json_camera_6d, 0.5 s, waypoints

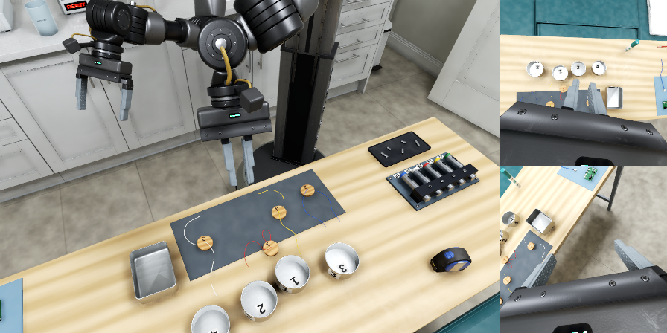R -354 -135 767, -20 95 25, -94 -26 22, 110. L -15 17 541, 11 95 30, -98 16 -13, 18. Camera 1555, 0 -65 -76
{"right": {"position": [-0.354, -0.135, 0.767], "rotation": [-0.276, 0.194, -0.941, -0.941, -0.255, 0.223], "gripper": 0.110}, "left": {"position": [-0.015, 0.017, 0.541], "rotation": [0.174, 0.282, -0.943, -0.978, 0.160, -0.133], "gripper": 0.018}}

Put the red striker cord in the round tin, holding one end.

{"right": {"position": [-0.353, -0.052, 0.862], "rotation": [-0.276, 0.194, -0.941, -0.941, -0.255, 0.223], "gripper": 0.110}, "left": {"position": [-0.015, 0.099, 0.637], "rotation": [0.175, 0.282, -0.943, -0.978, 0.160, -0.133], "gripper": 0.018}}
